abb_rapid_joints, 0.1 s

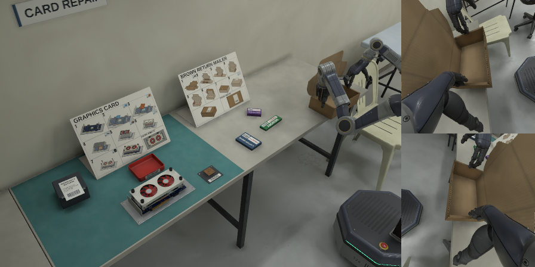R joints 33 52 -46 85 57 -103 -31, 496 -174 907, -18 -20 -96, 47 84 -26, 96, tips 15 -12 123, 21 106 124, 4 105 125, -12 107 121, -28 105 102. L joints 24 49 -37 83 50 -105 -35, 506 151 905, -16 19 -97, -44 86 24, 96, tips 15 13 123, 21 -106 124, 4 -103 124, -13 -107 121, -28 -104 102. Torso joints 549. Base. Camera -289 1687 1988, 60 -50 -63, -64 -77 0
T_ROB_R: MoveAbsJ [33.2,52.1,-46.5,85.2,57.0,-102.7,-30.6], vmax, fine, tool0;
T_ROB_R: g_MoveTo 96.0;
T_ROB_R: Set_thumb [15.2,-12.3,122.5];
T_ROB_R: Set_index [20.7,105.5,124.2];
T_ROB_R: Set_middle [4.4,105.3,124.8];
T_ROB_R: Set_ring [-12.5,107.0,121.0];
T_ROB_R: Set_little [-28.0,104.6,102.1];
T_ROB_L: MoveAbsJ [24.4,49.4,-37.2,82.6,50.3,-104.9,-34.7], vmax, fine, tool0;
T_ROB_L: g_MoveTo 96.0;
T_ROB_L: Set_thumb [15.0,12.8,122.6];
T_ROB_L: Set_index [21.0,-105.8,123.9];
T_ROB_L: Set_middle [3.6,-102.7,123.7];
T_ROB_L: Set_ring [-12.8,-106.8,121.4];
T_ROB_L: Set_little [-28.1,-104.4,102.2];
Set_torso [549.5];
Set_base [0.0,0.0,0.0];

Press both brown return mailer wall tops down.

T_ROB_R: MoveAbsJ [33.0,51.1,-47.5,83.0,55.8,-101.5,-31.8], vmax, fine, tool0;
T_ROB_R: Set_thumb [14.6,-11.6,123.0];
T_ROB_R: Set_index [20.7,105.2,124.2];
T_ROB_R: Set_middle [3.9,107.2,125.6];
T_ROB_R: Set_ring [-12.5,107.1,121.0];
T_ROB_R: Set_little [-28.2,104.3,102.2];
T_ROB_L: MoveAbsJ [24.1,48.3,-38.4,79.5,48.7,-103.3,-36.2], vmax, fine, tool0;
T_ROB_L: Set_thumb [15.1,12.7,122.7];
T_ROB_L: Set_index [21.1,-105.8,123.9];
T_ROB_L: Set_middle [4.6,-106.7,125.1];
T_ROB_L: Set_ring [-12.0,-106.6,121.5];
T_ROB_L: Set_little [-28.2,-104.4,102.2];
Set_torso [547.6];
Set_base [-0.2,0.0,0.0];
